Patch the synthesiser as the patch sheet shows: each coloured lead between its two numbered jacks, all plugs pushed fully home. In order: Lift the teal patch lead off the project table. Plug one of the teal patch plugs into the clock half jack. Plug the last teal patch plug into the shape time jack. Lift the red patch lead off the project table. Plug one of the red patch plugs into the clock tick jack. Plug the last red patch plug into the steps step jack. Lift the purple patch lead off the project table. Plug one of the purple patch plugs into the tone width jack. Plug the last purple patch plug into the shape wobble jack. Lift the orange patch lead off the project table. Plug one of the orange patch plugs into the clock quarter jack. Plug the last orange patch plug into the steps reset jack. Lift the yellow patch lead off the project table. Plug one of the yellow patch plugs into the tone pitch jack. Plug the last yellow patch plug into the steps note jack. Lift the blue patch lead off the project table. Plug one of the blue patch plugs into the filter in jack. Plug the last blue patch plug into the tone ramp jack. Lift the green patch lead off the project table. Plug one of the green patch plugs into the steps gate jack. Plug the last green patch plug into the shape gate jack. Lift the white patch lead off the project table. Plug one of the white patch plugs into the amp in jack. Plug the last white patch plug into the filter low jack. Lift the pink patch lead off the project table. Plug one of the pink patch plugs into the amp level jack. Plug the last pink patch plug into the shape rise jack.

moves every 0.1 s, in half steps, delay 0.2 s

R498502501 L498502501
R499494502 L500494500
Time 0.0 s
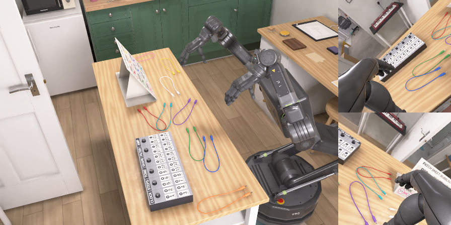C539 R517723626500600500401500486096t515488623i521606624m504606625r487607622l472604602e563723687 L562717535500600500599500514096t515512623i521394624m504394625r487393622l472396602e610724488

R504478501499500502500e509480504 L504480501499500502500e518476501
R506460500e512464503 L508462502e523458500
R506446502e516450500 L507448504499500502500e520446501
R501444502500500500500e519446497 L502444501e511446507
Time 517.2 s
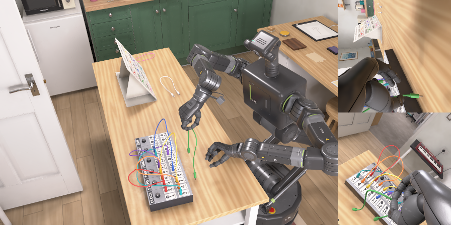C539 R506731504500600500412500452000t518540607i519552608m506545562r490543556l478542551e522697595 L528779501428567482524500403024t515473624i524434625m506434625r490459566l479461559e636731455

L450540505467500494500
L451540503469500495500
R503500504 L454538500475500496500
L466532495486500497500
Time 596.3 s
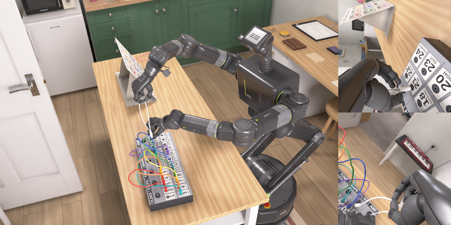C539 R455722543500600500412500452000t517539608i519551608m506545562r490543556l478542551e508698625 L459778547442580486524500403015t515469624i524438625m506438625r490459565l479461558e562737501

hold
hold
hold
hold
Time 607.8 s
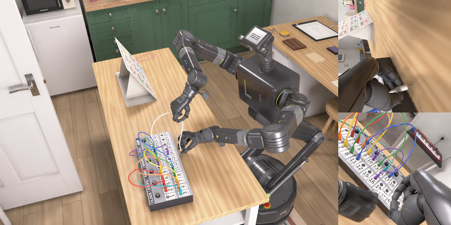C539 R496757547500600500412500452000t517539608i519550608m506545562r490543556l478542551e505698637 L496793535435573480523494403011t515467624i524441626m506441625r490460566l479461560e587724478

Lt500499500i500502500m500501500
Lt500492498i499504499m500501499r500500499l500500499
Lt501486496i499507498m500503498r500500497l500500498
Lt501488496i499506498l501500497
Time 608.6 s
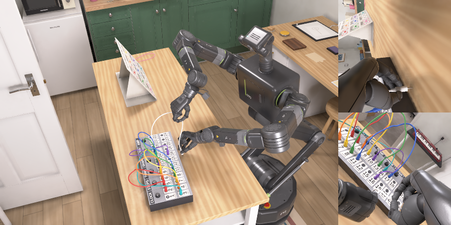C539 R496757547500600500412500452000t517539608i519550608m506545562r490543556l478542551e505698637 L496793535435573480523494403005t515464624i524444626m506444626r490460563l479461557e587724478

Lr500500497l500500498
R494492499 L501488503502500501500t502487496l500500498
R481474497e507488499 L501466503504500505500r500499497l500499498
R465456493 L499440506507500508500l500499498
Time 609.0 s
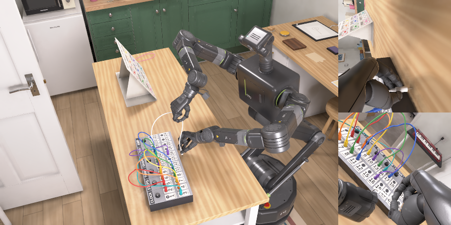C539 R496757547500600500412500452000t517539608i519550608m506545562r490543556l478542551e505698637 L496793535435573480523494403004t515464624i524445626m506445625r490460560l479461554e587724478

R451442490 L498422508510500510500
R438440489 L493420510512500511500i498508497r500499499l500499499
R425442487499500502500 L482424508514498512500t503486495m500506497e512480499
R417458485 L470444505512498511500
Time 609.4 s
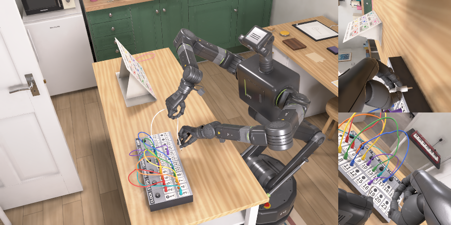C539 R490748546500600500412501452000t517539608i519550608m506545562r490543556l478542551e506696637 L495782535432571483524500403004t515464624i524444626m506445625r490460557l479460552e591720477

R412478483e496514466 L458466498510500510500r499498499l500499499
R408494481e495518459 L449486493510500507500
R406506477 L442498490508500506500t502485495
R422520481 L450512492505500507500i498509496
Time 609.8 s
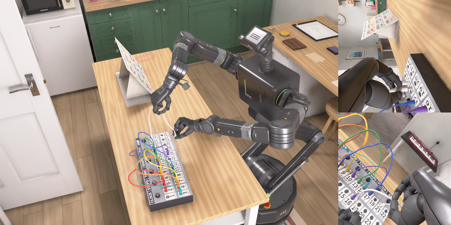C539 R472739542500600500412500452000t517539608i519550608m506545562r490543556l478542551e506698632 L489769536426567489524510403004t515464624i524444626m506445625r490458556l478459551e591720477

R451538490 L467532494
R480540496 L485536499
R497532501 L496530503
R504520502 L503520504
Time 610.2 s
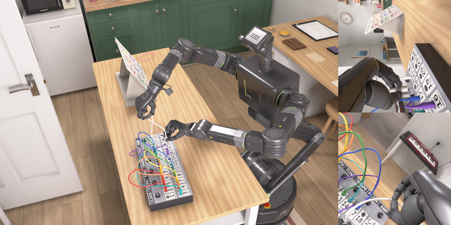C539 R456743538500600501412501452000t517539608i519550608m506545562r490543556l478542551e504704624 L478771534424565492523515404004t515464624i524445625m506445625r490457556l478458550e586731477

L504512502
hold
hold
hold
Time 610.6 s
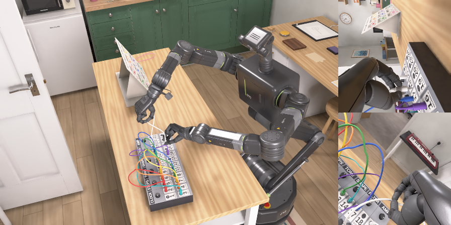C539 R456747537500600500412500452000t517539608i519550608m506545562r490543556l478542551e503706625 L478776534424564492523515404004t515464624i524445625m506445625r490457556l478458550e585734478

R502504501
R502508501 L502504501
R502512501 L502506501
R502514501 L503508499
R502514501 L502508501
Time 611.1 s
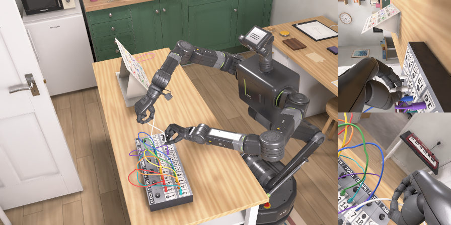C539 R456748537500600500412500452000t517539608i519550608m506545562r490543556l478542551e503707624 L478776534424564492523515404004t515464624i524445625m506445625r490457556l478458550e585734477

R502512501 L504510502
R504512502 L504510502t504485495i498509497
R504512502 L504512502
R502514501 L501512503e496498503
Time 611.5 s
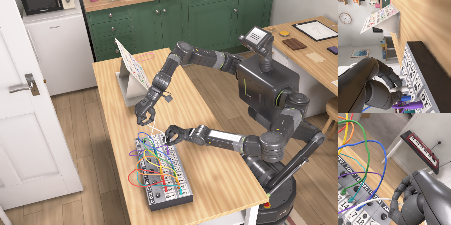C539 R456750537500600500412500452000t517539608i519550608m506545562r490543556l478542551e503708625 L478778533424564492523515404004t515464624i524445625m506445625r490457556l478458550e585735477

R502512501e502498496 L501512503e496498503
R501512503 L501510503
R502510501 L504514502
R502512501 L502514501
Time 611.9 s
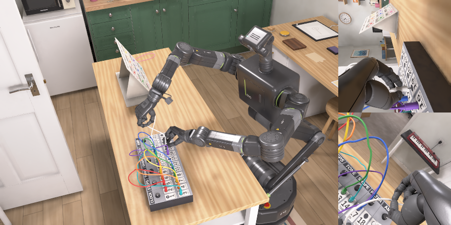C539 R456753537500600500412500452000t517539608i519550608m506545562r490543556l478542551e502708625 L478780533424564492523515404004t515464624i524445626m506445625r490457556l478458550e585735478

hold
hold
hold
hold
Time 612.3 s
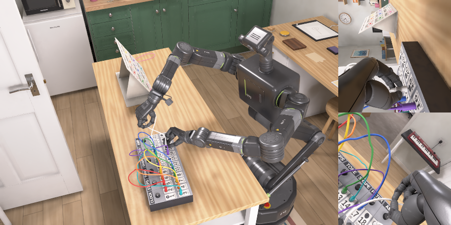C539 R456755537500600500412500452000t517539608i519550608m506545562r490543556l478542551e502709625 L478781533423564492523515404004t515464624i524445626m506445625r490457556l478458550e585736478

L504502502t502493498i499505498m500503499
Lt499500500i500501500m500501500
L502500501499500497500t500501500i500499500m500499500
L501498503498500495500t500501500i500498500m500498500
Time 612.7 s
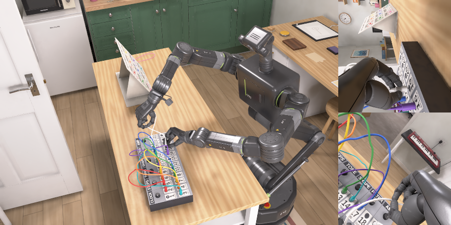C539 R456754537500600500412500452000t517539608i519550608m506545562r490543556l478542551e502709625 L478781533424564492523515404004t515464624i524445626m506445625r490457556l478458550e585736478

L498494504492500485500t500502500i500497500m500497500
L495490504488502476500t500502500i500497500m500497500
R503500504 L494486503487502468500t500503500i500497500m500496500
L495486504487502468500t500501500i500497500r500501501l500501501
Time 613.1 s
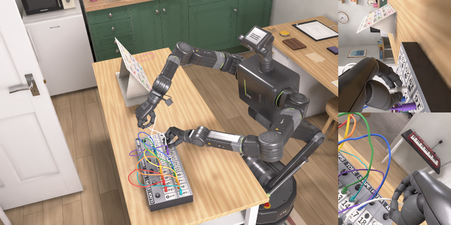C539 R456754537500600500412500452000t517539608i519550608m506545562r490543556l478542551e502709625 L478781534427568491524512404009t515466625i525442626m506443625r490457556l478458550e584734479

L498490504491500479500i499498500r500501502l501503503
Lr500502506l500501504
Lr500501504l501502504
Ll501501505
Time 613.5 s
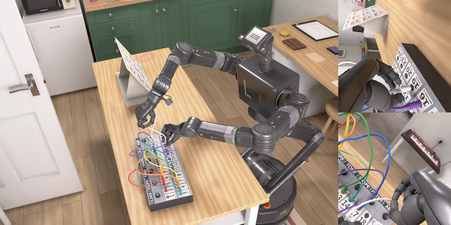C539 R456754537500600500412500452000t517539608i519550608m506545562r490543556l478542551e502709625 L477778534442580486524500403014t515468625i525439626m506439625r490458557l478459551e578729484

Lr500502503l500500503
Lr500502503l500500503
Lt500494500i500506500m500505500r500500505l500500503
hold
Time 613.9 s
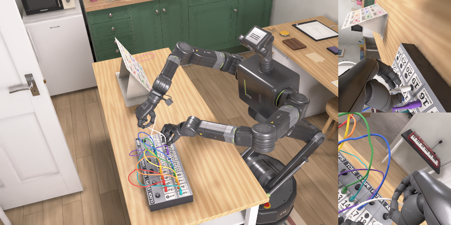C539 R456754537500600500412500452000t517539608i519550608m506545562r490543556l478542551e502709625 L477778534442580485524499403014t515468625i524439626m506439625r490460562l478461557e578729484

L504500502501502503500t500494500i500507500m500505500
Lt500496500i500505500m500505500
Lt500499499i500502499m500505500
Lm500505500
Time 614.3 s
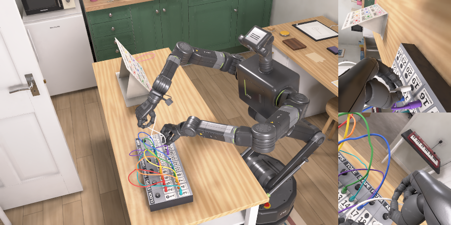C539 R456754537500600500412500452000t517539608i519550608m506545562r490543556l478542551e502709625 L477778534442580486524500403006t515464625i524443626m506443625r490460566l478461560e578729484

Lm500505500
Lm500505500
Lt501495499i499504499m500501499
Lt502487496i498508497m499503497r500500498l501500498
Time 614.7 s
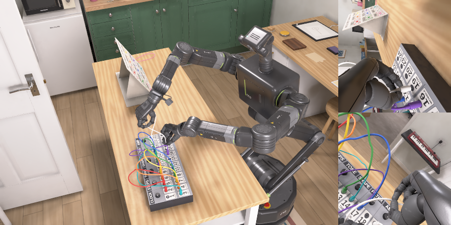C539 R456754537500600500412500452000t517539608i519550608m506545562r490543556l478542551e502709625 L477778534441580486523500403003t514464624i525443626m506450625r490460566l478461560e578729484

Lt503479493i497512496m499506495r500500497
L503500499t503478491i497513495m499508495l501499497
Lm500506497r500500497
Lr500500497l501500497
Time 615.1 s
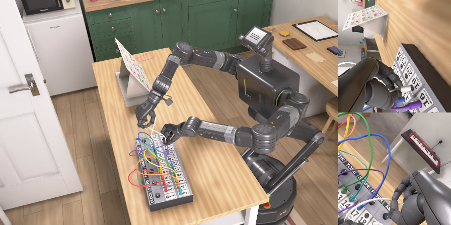C539 R456754537500600500412500452000t517539608i519550608m506545562r490543556l478542551e502709625 L477778534441580486523500403000t515461624i524444626m506453623r490460565l479461558e578729484

Lt503481492l500500498
Lm499505498r500500497l500500498
Ll500500498
L502502501
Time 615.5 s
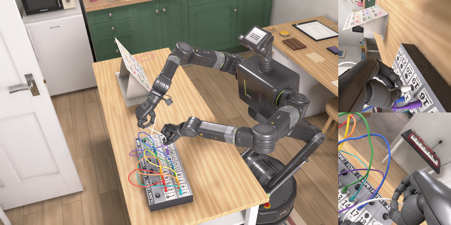C539 R456754537500600500412500452000t517539608i519550608m506545562r490543556l478542551e502709625 L477778534441580486523500403000t515460624i525443626m506454623r490460561l479460555e578730483

L503504499t503480492m500504497r500499497l500499498
L504508497
L502512496
L502518496i496514495r500499499l500499498
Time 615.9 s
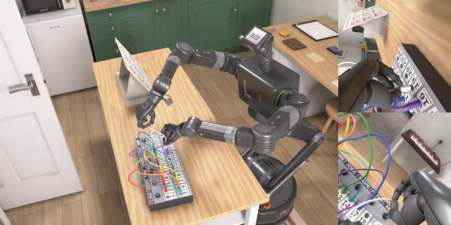C539 R456754537500600500412500452000t517539608i519550608m506545562r490543556l478542551e502709625 L477778534441580486523500403000t515460624i525443626m505456622r490460559l479460553e578730483

L502524496
L502530496
L502534496r499499499
L502538496
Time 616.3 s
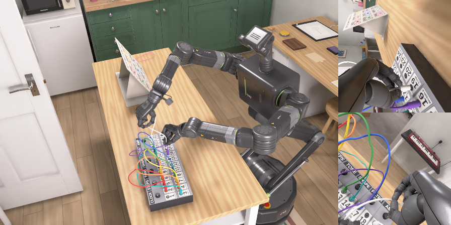C539 R456754537500600500412500452000t517539608i519550608m506545562r490543556l478542551e502709625 L477779534440579486523501403000t515460624i525443626m506456622r490458557l478459551e578731483

L502540496e494508503
L503534499
hold
hold
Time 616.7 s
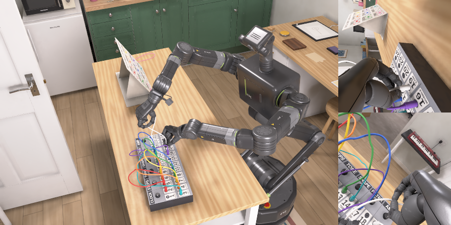C539 R456754537500600500412500452000t517539608i519550608m506545562r490543556l478542551e502709625 L477781533440579487523501403000t515460624i524443626m506456621r489458556l478458551e578732483

Rt504522484i505481484 L504516497t503480492m499503499r500499500
R500502500t502513492i502490491m500500502r500499502l500499501 L504502497t502488495i498509496m500497501r500500502l500501501
Rt499493501i498512500m500498507r500499503l501499503 L503500499t501502499i499498499m501486503r500501503l501502506
Rt498478502i496528502m500499508r500498508l501497506 L504500500t500512501i499492499m501479504r500502508l501502505
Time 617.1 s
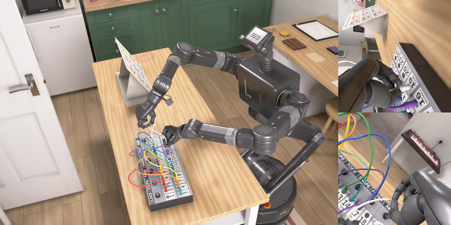C539 R456755537500600500412500452000t517539608i519551608m506545562r490543556l478542551e502709625 L477780533440579486523501403000t515460624i524442627m505456622r490457556l478458551e578731483

R505498503t498474503i495530502r500499505l501498507 L508494502t500514501i499492499m501480503r500501505
Rt499480502i497521502m500500506 L512486504t500513501i500492499l500500502
R505502503t499491499i499507500r500500502 L514482503t500505500i500497500r500500502l500500502
R505500503t500497499r500500502 L519482503m500499500
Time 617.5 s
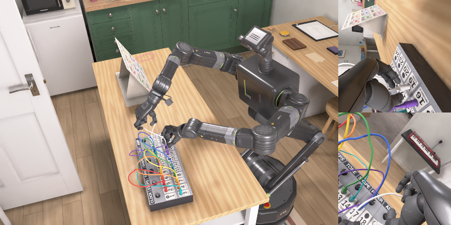C539 R456755537500600500412500452028t516518610i516578610m506544570r490541563l479539558e502709625 L478779533441580486523500403020t515471624i524435625m506436625r490459563l479461556e578730483

R505496503l500500501 L535478507t500499500i500501500r500500502l501500502
R507490504r500500502 L552472512i500501500r500500502e531462485
R507488504 L561470512l501500502e535456485
R507486504 L562470515r500501501l500500501
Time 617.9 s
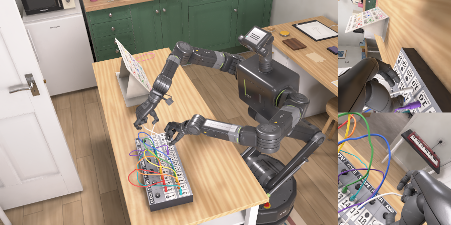C539 R456754537500600500412500452034t515513609i515581610m506543574r490541565l478539559e502708625 L483775534441580486523500403025t515473624i524433625m506433625r490459565l479461558e581727481

R507486504 L563472513
R507486504 L561472512
R513478505502500496500 L549478510
R519466508505500491500 L532486508
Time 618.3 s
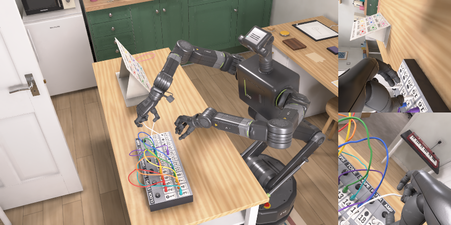C539 R458751538500600500412500452034t516513609i515581610m506543574r490540566l478539560e503707626 L496768537441579486523500403025t515473624i524434625m506433625r490460566l478461559e590718478

R525454509507500488500 L517496507
R529448509508500486500 L505500503
R536444510508500481500e519474476
R539446512511500479500e522476471 Le501496503
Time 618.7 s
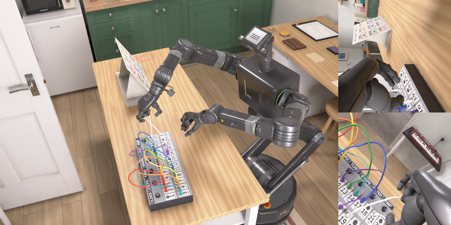C539 R462743539506600503412507453034t516513609i515581610m506543574r490540566l478539560e504704625 L502765538441579486523500403025t515473624i524434625m506433625r490460566l478461559e595715476

R543446514511500479500e522478471
R545446513509500482500e523476474
R544442515506500489500
R540444514
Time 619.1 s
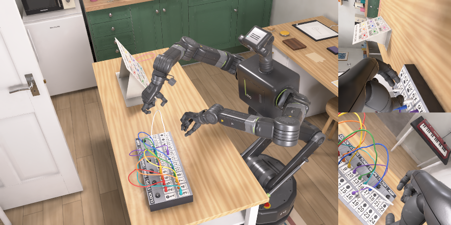C539 R471729542521597511414524454034t516513609i515581610m506543574r490540566l478539560e509698620 L501765538441580486523500403025t515473624i524434625m506433625r490460566l478461559e595714476

R524464510
R511488506
hold
hold
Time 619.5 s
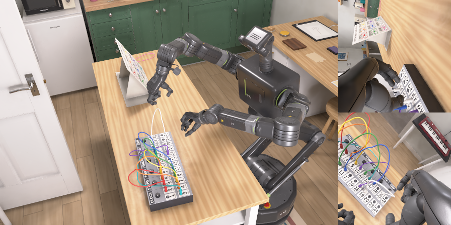C539 R477721544523597512415526454034t516513609i515581610m506543574r490540566l478539560e512694620 L502765538441580486523500403025t515473624i524434625m506433625r490460566l478461559e595715476

hold
hold
hold
R501502503
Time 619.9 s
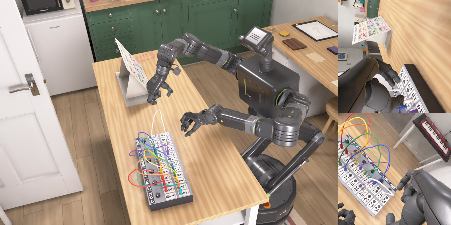C539 R477721544523597512415526454034t516513609i515581610m506543574r490540566l478539560e512694620 L501766538441580486523500403025t515473624i524434625m506433625r490460566l478461559e595715476

hold
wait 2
R506504510494496508500t501505497i501495497 L512498495500502500500
R512508520488490518500t502511497i502490497 L524494488500504500500
R520512531481486526500t502512498i502488498 L537490481499508502500
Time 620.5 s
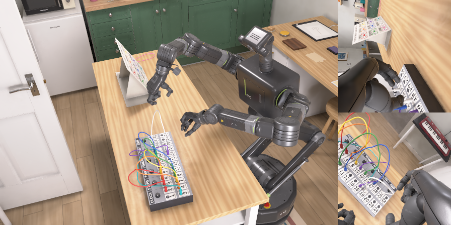C539 R476722544522597512415526454034t516513609i515581610m506543574r490540566l478539560e511694623 L501765538441580486523500403025t515473624i524434625m506433625r490460566l478461559e596715476

R525518538476484532500t501511499i501489499e488498612 L546486477499510502500
R527522544475482534500t500508500i500495500 L553486469499512502500
R529524547476480532500t500505500i500495500 L556484464501512503500
R532530551477482531500t500503500 L563482459501514503500e570522474
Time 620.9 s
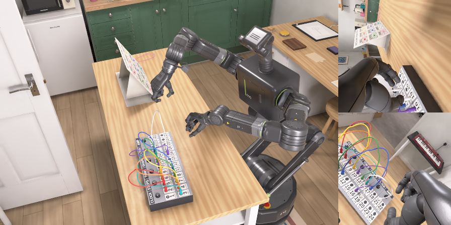C539 R479724549505600501417505445016t517525607i517569608m506543574r490540566l478539560e508694639 L508763535440579489518500402025t515473624i524434625m506433625r490460566l478461559e603717472

R534532555478484529500t500497499i501493498m500500499r500500499l501500499 L568480457499514502500
R537534558482486525500t500496500i500499500m499500500r500500501l501500500 L574476455499516502500
R534532555489490517500t500499500i500499500r500500501 L574478455499516502500
R527528544494494511500t501508497i501494497m500500499r500500499l500500499e510522558 L559482461499514502500
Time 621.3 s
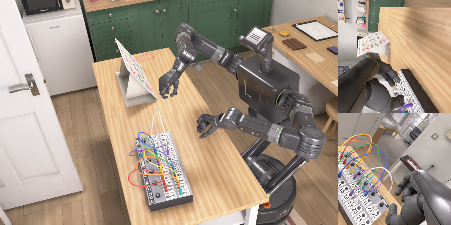C539 R484730560481596481428473436009t517529606i518562607m506543574r490540565l479539559e507701667 L523758526437577495507500400025t515473624i524434625m506433625r490460566l478461559e622724466

R518520530t500501500i500501500m500500501r501500500l500501500 L541488474500510500500
R509510516t500502500i500499500m501500500r500500499 L521496486
R502506508500500500500t500498502i499504502m500500501r500500501l500500501
hold
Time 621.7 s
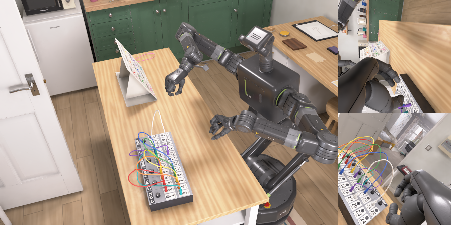C539 R489734568475594476433465434004t518532605i519559606m506543573r490540565l479539559e509705674 L534755520435576501499500400025t515473624i524434625m506433625r490460566l478461559e631727465

hold
B500499499
B499491490
B497477475
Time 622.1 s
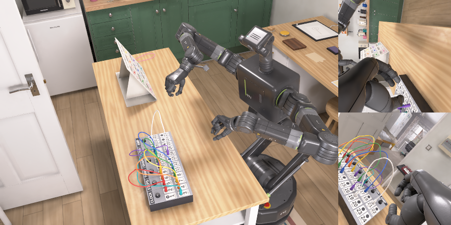C539 R489735568475594476433465434008t518530607i518563607m506543574r490540566l478539560e509705675 L534755519436577501498500400025t515473624i524434625m506433625r490460566l478461559e632728465

B495461459
B493451449
B492450448
B493455453
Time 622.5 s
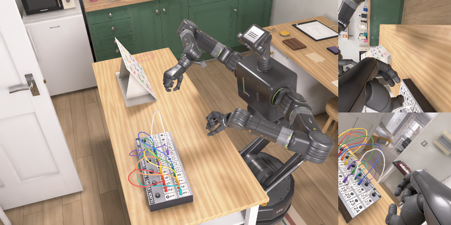C539 R485734583473594478429466439008t518530607i518563608m506543574r490540566l478539560e511705691 L526755531436577506492501400025t515473624i524434625m506433625r490460566l478461559e619728472

B495467465
B498484482
B500490488
B502481479
